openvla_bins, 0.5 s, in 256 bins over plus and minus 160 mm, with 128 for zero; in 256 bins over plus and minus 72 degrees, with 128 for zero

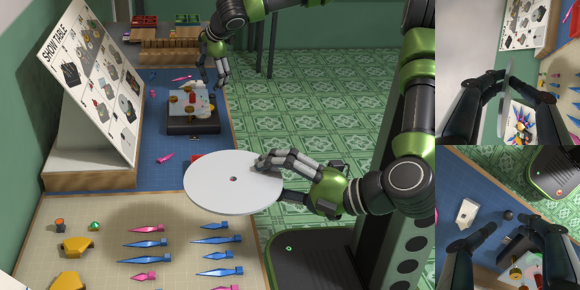R -16 -188 1305, -1 83 55, 72 40 -58, 34, tips 0 -26 145, 12 25 147, -12 25 146. L 80 39 751, -91 -36 20, -18 78 60, 0, tips 0 9 144, 12 -7 146, -12 -6 146. Base. Camera 625, 2 -83 -56

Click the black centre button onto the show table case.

128 134 132 128 120 122 69 128 128 128 128 128 128 128 128 128 128 128 128 128 128 128 0 128 128 128 128 128 128 128 128 128 128 128 128
